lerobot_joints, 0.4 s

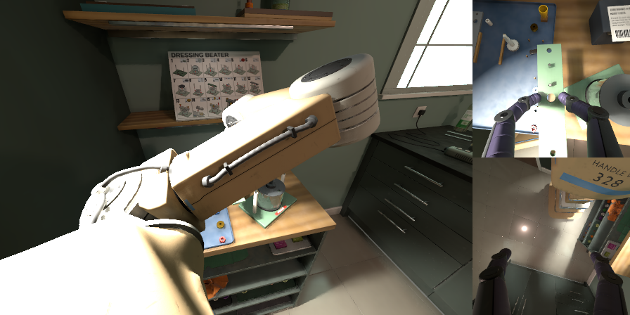R joints 170 19 -118 104 -84 71 68, 255 -203 426, 0 0 -100, 0 100 0, 126, tips 0 -74 146, 0 74 147. L joints 118 -18 106 129 48 4 -34, 285 524 167, 5 38 -92, 99 -17 -1, 28, tips 0 20 146, 0 -24 147. Torso joints 535. Base. Head 61 31. Camera 62 79 568, 42 75 -52, 87 -49 0
{"right_j1.pos": 169.9, "right_j2.pos": 18.8, "right_j3.pos": -118.3, "right_j4.pos": 103.5, "right_j5.pos": -84.1, "right_j6.pos": 71.4, "right_j7.pos": 68.0, "right_grip.pos": 100, "right_thumb_x.pos": 0.0, "right_thumb_y.pos": -74.4, "right_thumb_z.pos": 146.1, "right_index_x.pos": 0.0, "right_index_y.pos": 73.7, "right_index_z.pos": 146.7, "left_j1.pos": 118.2, "left_j2.pos": -17.9, "left_j3.pos": 106.1, "left_j4.pos": 129.0, "left_j5.pos": 48.1, "left_j6.pos": 4.1, "left_j7.pos": -33.6, "left_grip.pos": 22, "left_thumb_x.pos": 0.0, "left_thumb_y.pos": 20.1, "left_thumb_z.pos": 146.1, "left_index_x.pos": 0.0, "left_index_y.pos": -24.2, "left_index_z.pos": 146.8, "t1.pos": 534.7, "forward.pos": 0.0, "left.pos": 0.0, "turn_left.pos": 0.0, "pan.pos": 60.7, "tilt.pos": 31.1}

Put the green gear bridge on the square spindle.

{"right_j1.pos": 170.0, "right_j2.pos": 18.8, "right_j3.pos": -118.4, "right_j4.pos": 103.4, "right_j5.pos": -84.2, "right_j6.pos": 71.5, "right_j7.pos": 67.8, "right_grip.pos": 100, "right_thumb_x.pos": 0.0, "right_thumb_y.pos": -74.4, "right_thumb_z.pos": 146.1, "right_index_x.pos": 0.0, "right_index_y.pos": 73.6, "right_index_z.pos": 146.8, "left_j1.pos": 122.1, "left_j2.pos": -13.6, "left_j3.pos": 105.1, "left_j4.pos": 120.9, "left_j5.pos": 55.2, "left_j6.pos": 2.9, "left_j7.pos": -58.3, "left_grip.pos": 10, "left_thumb_x.pos": 0.0, "left_thumb_y.pos": -5.8, "left_thumb_z.pos": 134.1, "left_index_x.pos": 0.0, "left_index_y.pos": 13.8, "left_index_z.pos": 127.8, "t1.pos": 534.3, "forward.pos": 0.1, "left.pos": -0.2, "turn_left.pos": 0.0, "pan.pos": 60.8, "tilt.pos": 30.9}
